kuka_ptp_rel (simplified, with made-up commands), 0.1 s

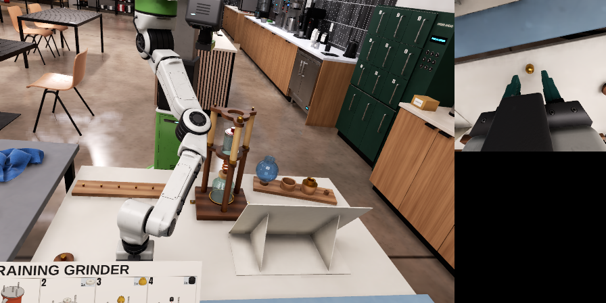R joints -47 60 95 50 -68 -68 -22, 865 135 60, 0 0 -100, 24 -97 0, 46. Torso joints 531. Base. Camera 1447 353 818, -88 -3 -47, -11 98 15

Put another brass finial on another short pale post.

PTP_REL {A1 1.00, A2 -1.18, A3 -0.86, A4 -2.96, A5 -0.21, A6 1.47, A7 1.99}
